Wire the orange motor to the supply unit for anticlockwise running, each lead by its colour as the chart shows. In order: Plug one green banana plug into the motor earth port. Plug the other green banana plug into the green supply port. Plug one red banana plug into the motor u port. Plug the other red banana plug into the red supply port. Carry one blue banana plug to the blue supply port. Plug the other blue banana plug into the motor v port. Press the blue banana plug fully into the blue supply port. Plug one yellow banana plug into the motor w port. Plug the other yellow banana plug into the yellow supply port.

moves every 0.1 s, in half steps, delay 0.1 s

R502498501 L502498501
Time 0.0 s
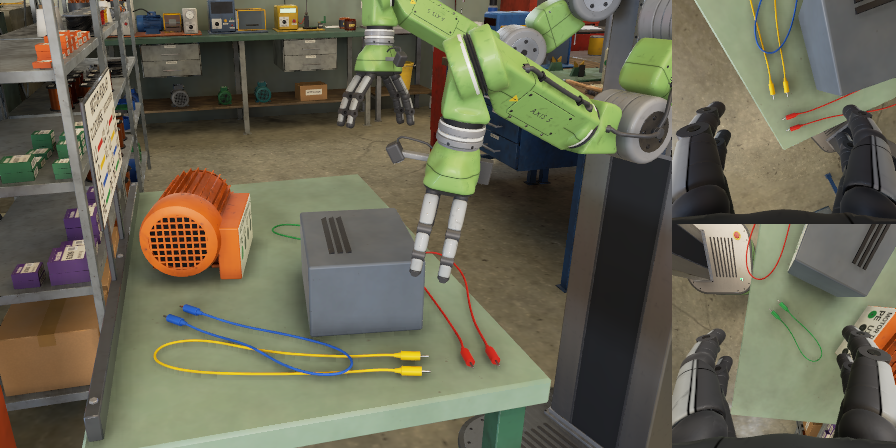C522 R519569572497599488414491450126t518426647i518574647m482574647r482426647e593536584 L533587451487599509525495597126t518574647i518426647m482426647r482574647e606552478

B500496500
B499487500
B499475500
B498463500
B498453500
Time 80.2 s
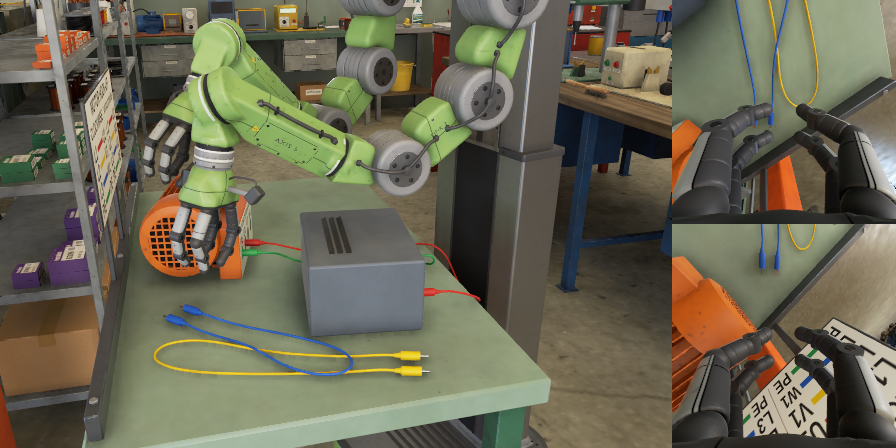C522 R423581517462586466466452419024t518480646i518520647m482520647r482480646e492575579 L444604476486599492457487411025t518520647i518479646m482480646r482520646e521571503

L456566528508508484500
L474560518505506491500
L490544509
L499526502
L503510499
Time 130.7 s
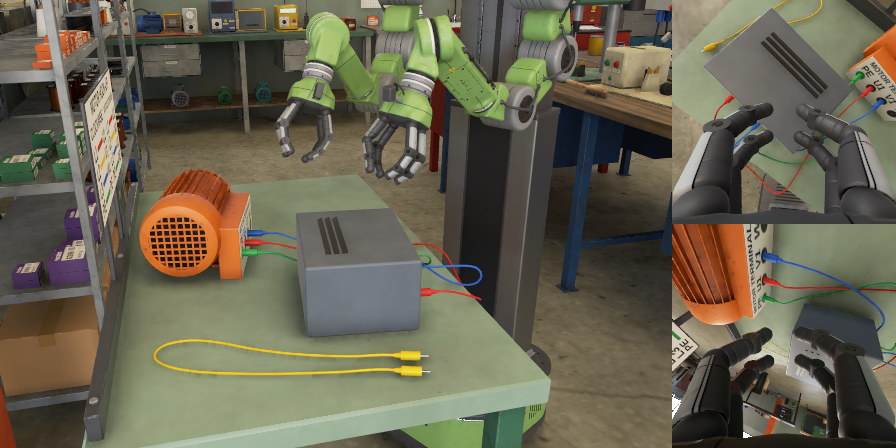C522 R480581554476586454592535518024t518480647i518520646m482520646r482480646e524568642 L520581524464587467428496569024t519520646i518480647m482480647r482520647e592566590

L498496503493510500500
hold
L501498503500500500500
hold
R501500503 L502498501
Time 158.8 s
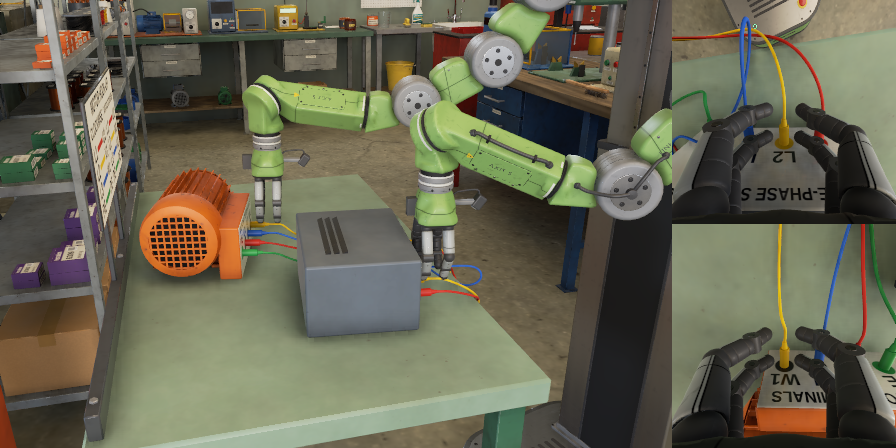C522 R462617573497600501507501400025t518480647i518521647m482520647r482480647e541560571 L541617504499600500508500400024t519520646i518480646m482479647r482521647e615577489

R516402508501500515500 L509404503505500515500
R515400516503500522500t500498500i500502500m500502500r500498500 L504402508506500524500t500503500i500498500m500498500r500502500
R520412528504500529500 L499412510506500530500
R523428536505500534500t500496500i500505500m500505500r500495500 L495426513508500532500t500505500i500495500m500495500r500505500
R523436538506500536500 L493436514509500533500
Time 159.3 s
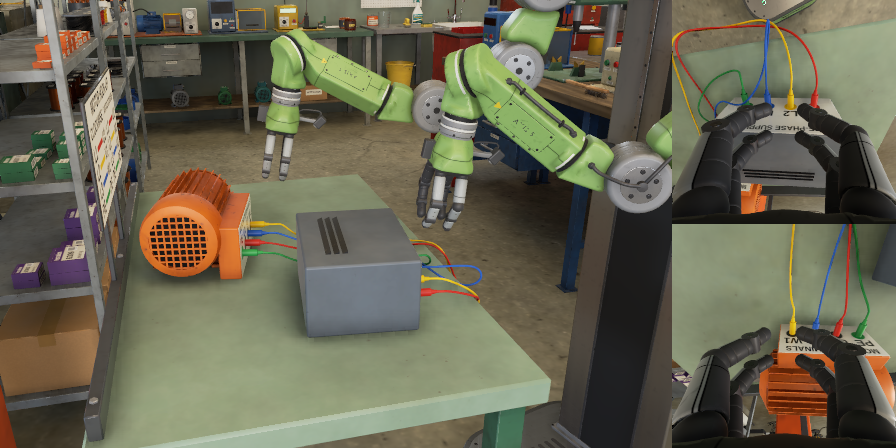C522 R466593579474596503507505400029t518478647i518522647m482522647r482478647e553564573 L541594507476597506507508401029t519523646i518478646m482478647r482523647e619575489

R521442535504500536500t500496500i500504500m500504500r500496500 L493444514509500533500t500504500i500495500m500495500r500505500
R518450532504500531500t500496500i500504500m500504500r500496500 L495450513508500531500t500503500
R515462524505500523500t500496500i500504500m500504500r500496500 L498460512506500524500t500505500i500495500m500495500r500505500
R511472517503502516500t500496500i500504500m500504500r500496500 L498474506505500517500
R508484507501502509500 L499486502
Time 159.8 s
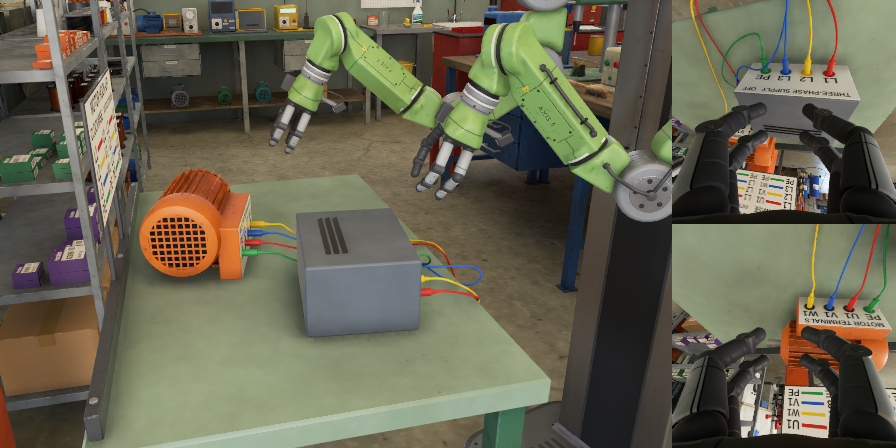C522 R469582586451587506505509401040t518472647i518528647m482528647r482472647e563569575 L538582510454588511504515401041t519529647i518472646m482472647r482528647e622579489

L502494501501500503500
R502498501
L503500499
L503500499
hold
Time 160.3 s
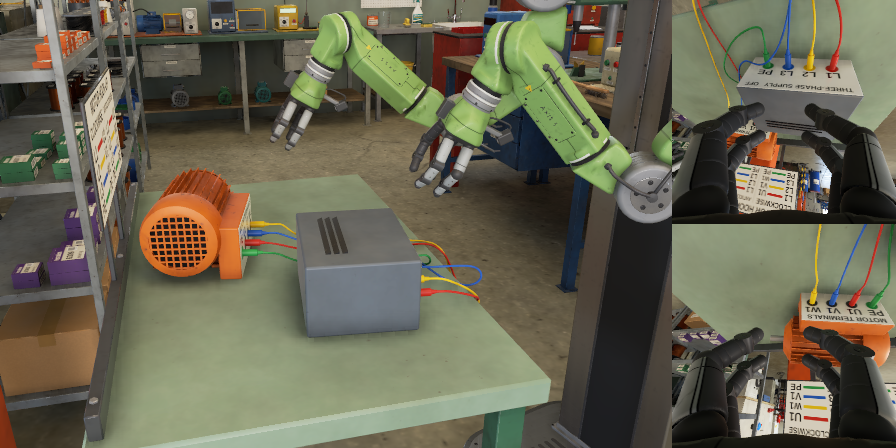C522 R469581587449586506504509401044t518470647i518530647m482530647r482470647e565570575 L538581510452587512504516401044t519530647i518470646m482470647r482530647e623579489

hold
hold
hold
hold
R503498499
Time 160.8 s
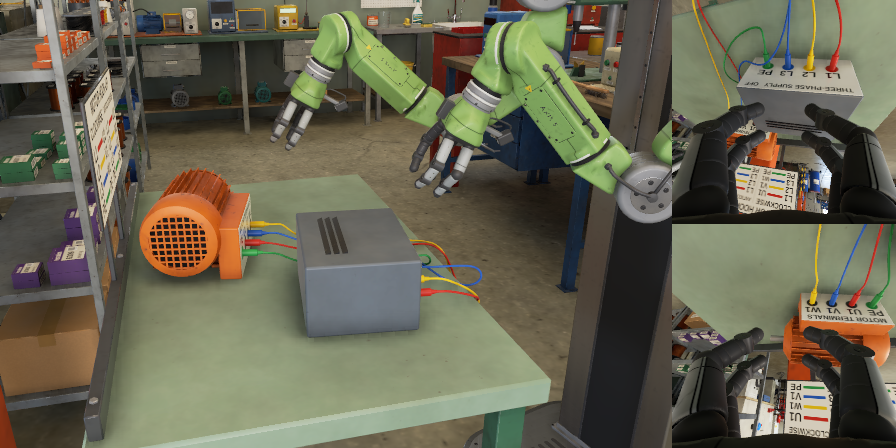C522 R469581587449586506504509401044t518470647i518530647m482530647r482470647e565570575 L538581510452587512504516401044t519530647i518470646m482470647r482530647e623579489

hold
hold
hold
hold
hold
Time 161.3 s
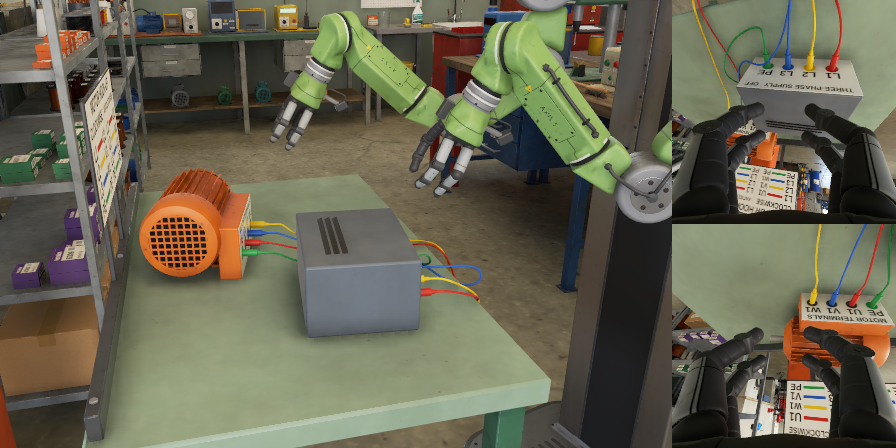C522 R469581587449586506504509401044t518470647i518530647m482530647r482470647e565570575 L538581510452587512504516401044t519530647i518470646m482470647r482530647e623579489

done
